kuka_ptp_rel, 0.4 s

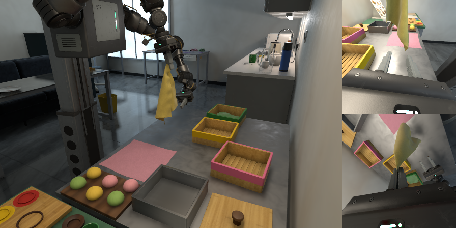R joints 123 -7 -120 119 -58 1 -22, 445 -23 372, 29 -5 -96, -76 60 -26, 2. L joints 59 37 -120 76 11 46 37, 444 119 130, -12 -95 -28, -96 18 -20, 40. Torso joints 900. Base. Camera 711 -993 548, -25 89 -38, 96 26 -1

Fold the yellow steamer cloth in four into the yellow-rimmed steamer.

R: PTP_REL {A1 0.51, A2 -0.72, A3 -0.64, A4 -0.23, A5 0.86, A6 0.25, A7 -14.00}
R: GRIP(0.3)
L: PTP_REL {A1 -0.64, A2 -0.41, A3 0.45, A4 -0.57, A5 0.27, A6 0.37, A7 0.10}
